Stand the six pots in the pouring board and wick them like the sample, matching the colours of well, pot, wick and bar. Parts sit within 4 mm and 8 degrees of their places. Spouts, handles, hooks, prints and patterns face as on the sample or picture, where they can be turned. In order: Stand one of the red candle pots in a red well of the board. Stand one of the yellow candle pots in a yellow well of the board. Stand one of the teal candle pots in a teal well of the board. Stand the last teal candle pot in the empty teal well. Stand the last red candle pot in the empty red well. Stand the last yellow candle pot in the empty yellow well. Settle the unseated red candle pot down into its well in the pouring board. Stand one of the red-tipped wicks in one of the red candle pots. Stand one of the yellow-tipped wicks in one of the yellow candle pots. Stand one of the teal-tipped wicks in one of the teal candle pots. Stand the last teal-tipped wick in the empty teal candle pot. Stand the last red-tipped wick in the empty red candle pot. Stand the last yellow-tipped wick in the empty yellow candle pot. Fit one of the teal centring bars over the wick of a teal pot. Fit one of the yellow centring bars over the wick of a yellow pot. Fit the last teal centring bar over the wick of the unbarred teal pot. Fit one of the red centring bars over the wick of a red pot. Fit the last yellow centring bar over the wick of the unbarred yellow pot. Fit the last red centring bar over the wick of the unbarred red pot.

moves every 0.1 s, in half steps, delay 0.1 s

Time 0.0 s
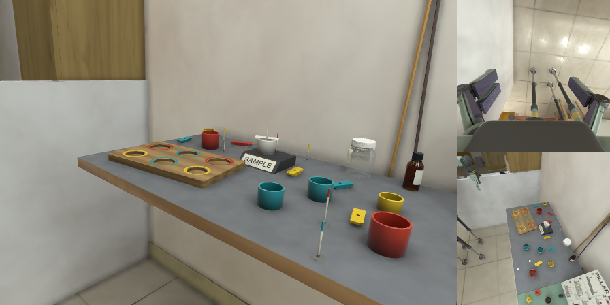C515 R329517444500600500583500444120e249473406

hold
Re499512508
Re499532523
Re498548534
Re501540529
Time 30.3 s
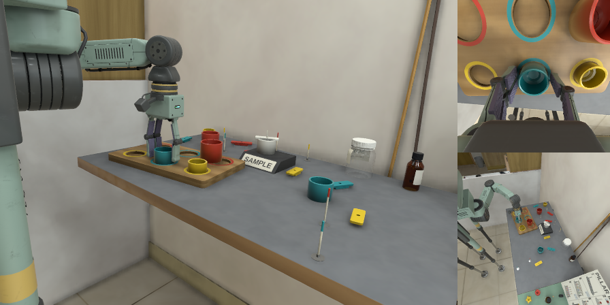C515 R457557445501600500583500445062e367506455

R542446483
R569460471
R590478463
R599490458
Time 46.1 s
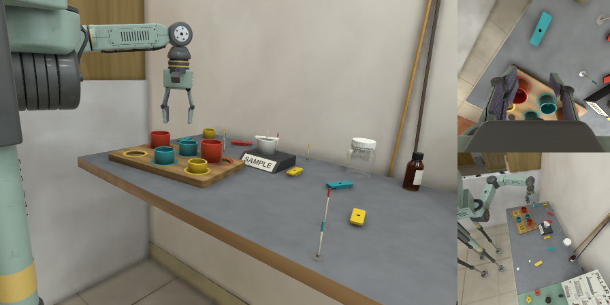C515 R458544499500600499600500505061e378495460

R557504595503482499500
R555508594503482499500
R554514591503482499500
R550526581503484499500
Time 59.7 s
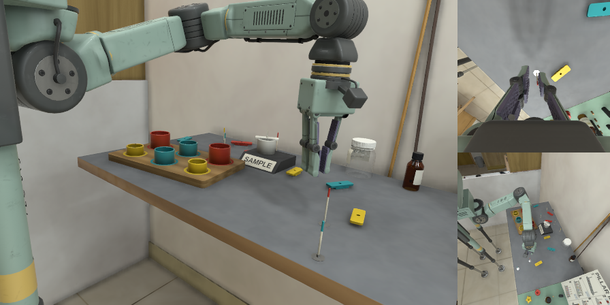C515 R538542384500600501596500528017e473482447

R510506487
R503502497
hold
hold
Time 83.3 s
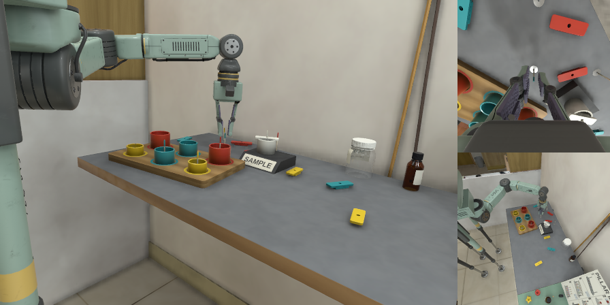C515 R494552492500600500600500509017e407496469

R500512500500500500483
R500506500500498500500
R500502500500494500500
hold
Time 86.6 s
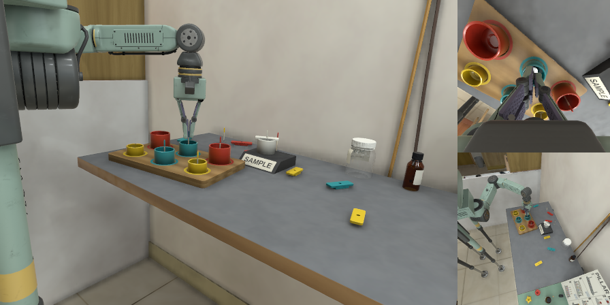C515 R469549467500600500599500511002e379495461

R500506500
R500502500
hold
hold
R500502500500500500510
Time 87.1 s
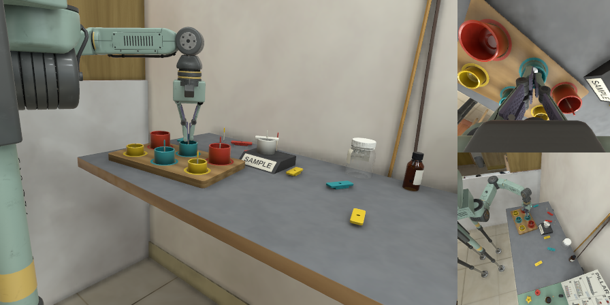C515 R469551467500600500599500511002e379495461

R500502500500500500507
hold
hold
hold
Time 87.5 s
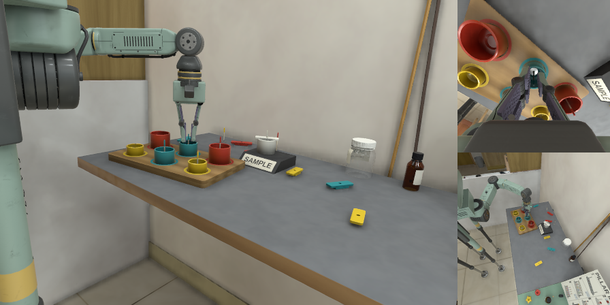C515 R469551467500600500599500511013e379495461

hold
R500478500
R506458502500500500504
R532450512500494500500
R562454523500486500500
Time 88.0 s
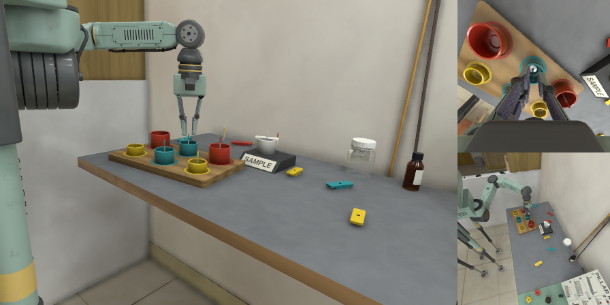C515 R470545467500600500599500512017e379493461

R588466534500476500500
R601482539500468500500
R606492542500464500500
R604496541502464501500
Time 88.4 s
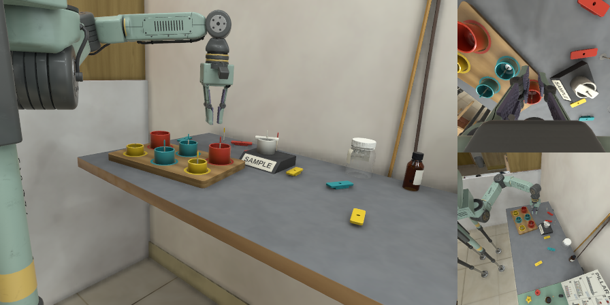C515 R489539475500600499595500531017e397488466

R609500541503464499500
R607502540503464499500
R604506541503464499500
R604508541503464499500
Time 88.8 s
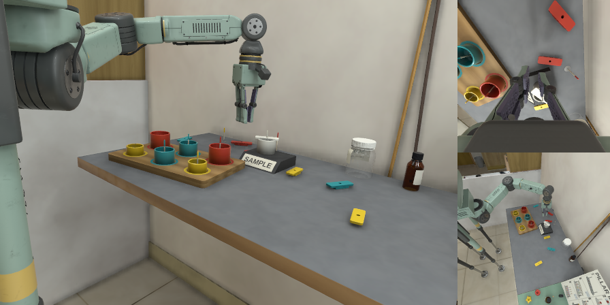C515 R512538484499600499583501555017e421486468

R595514537501468498500
R585518535501474498500
R561522526503486499500
R537522516503494499500
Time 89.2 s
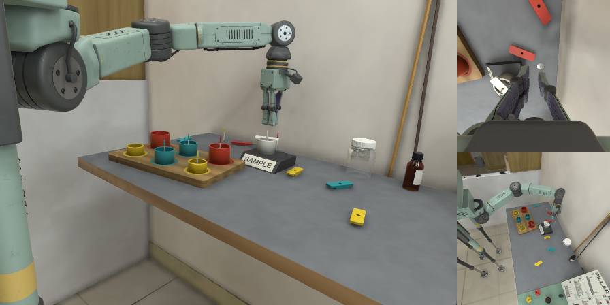C515 R532541492499600499570501571017e445489465

R514516508
hold
hold
hold
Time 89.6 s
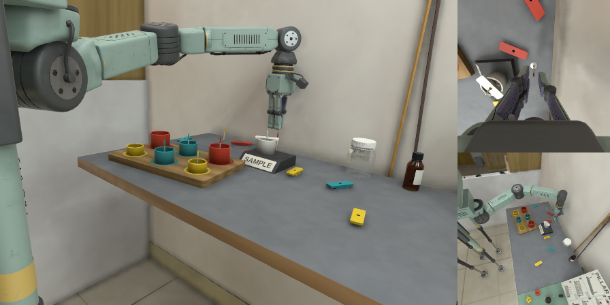C515 R535544493500600500569501572017e450491463

R500514500501502498500
R500530500501506498500
R500534500
R500528500
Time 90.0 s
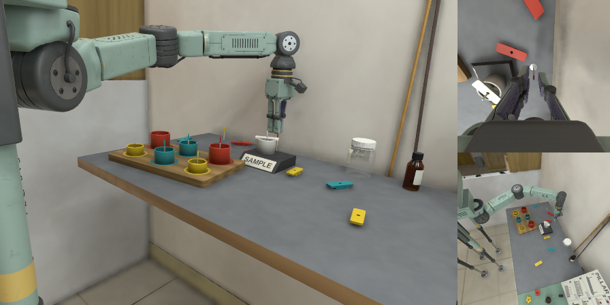C515 R535548493501600500571500571017e449492464

R500520500
R500512500500500500483
R500504500500496500500
R500500500500494500500
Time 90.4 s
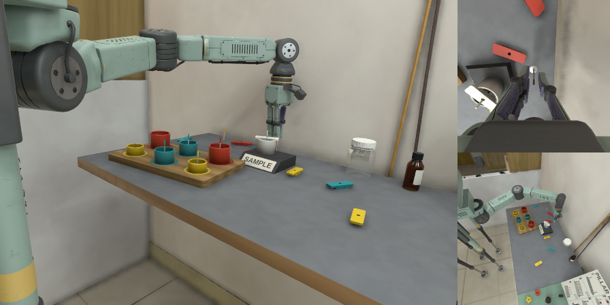C515 R535552493500600500571500571016e449495464

hold
hold
hold
hold
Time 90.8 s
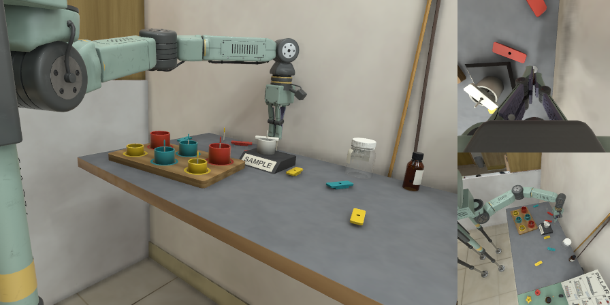C515 R535552493500600500569500572002e449495464

hold
R497482501
R489462500
R467446496
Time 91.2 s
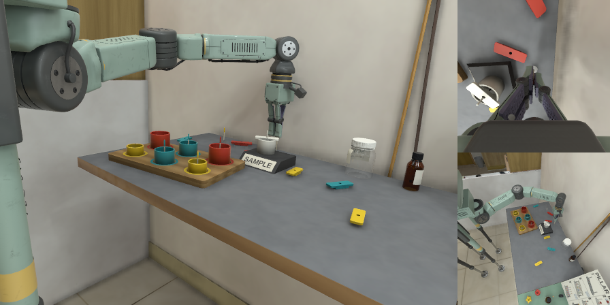C515 R534549493501600500569500572002e449494464

R442442492
R420446489
R405458487499500502500
R397470486
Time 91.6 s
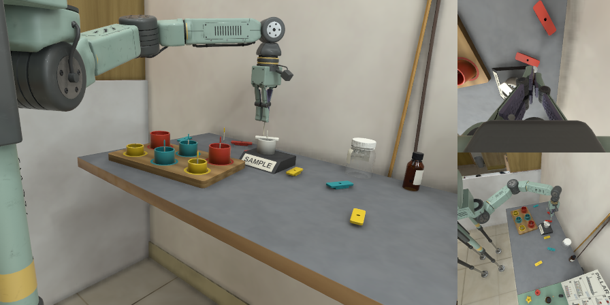C515 R520537491501600501569499572001e436487466

R394478487
R390482487
R393486486
R391490485
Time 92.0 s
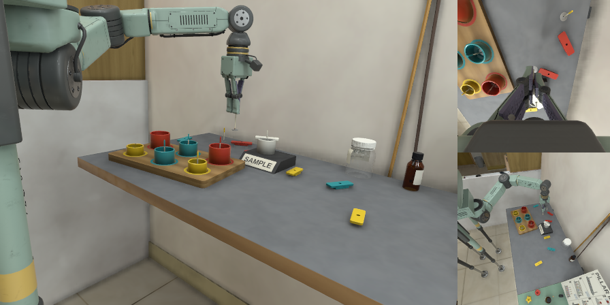C515 R498533488501600501569499572001e413483467

R391494485
R391494485
R391496485
R391498485
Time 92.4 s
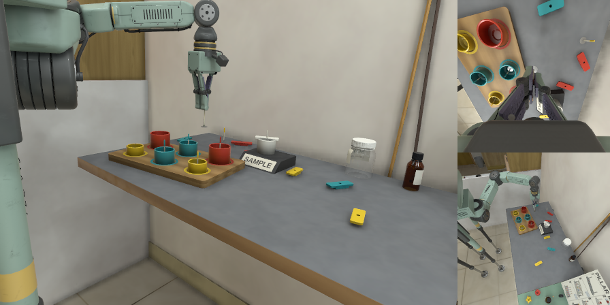C515 R474531484501600501569499572001e390482462

R392500488
R403502488
R415506489
R440510492
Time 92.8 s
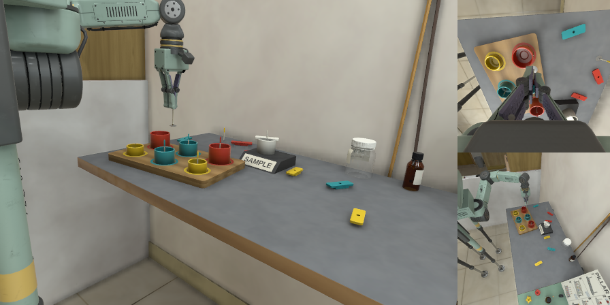C515 R452531481501600501569499572001e370483452

R465514496
R483512499
hold
hold
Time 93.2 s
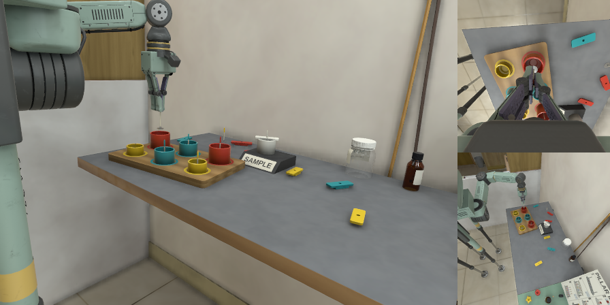C515 R445533480500600500569500572001e362486447

hold
R500520500
R500540500
R500548500
R500546500
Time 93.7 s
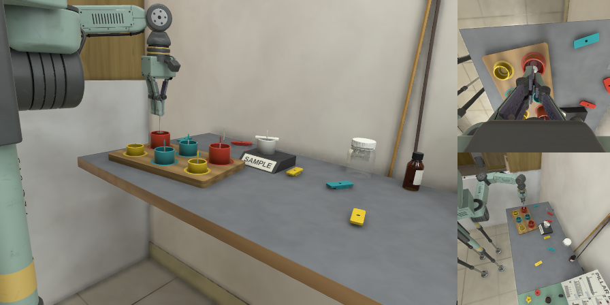C515 R445538480500600500569500572001e362488448

R500540500
R500532500
R500522500
R501514498
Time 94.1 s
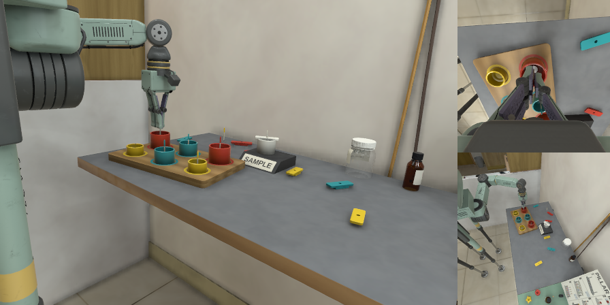C515 R445546480500600500569500572001e361492448

hold
hold
R500500500500500500510
R499500502500500500507
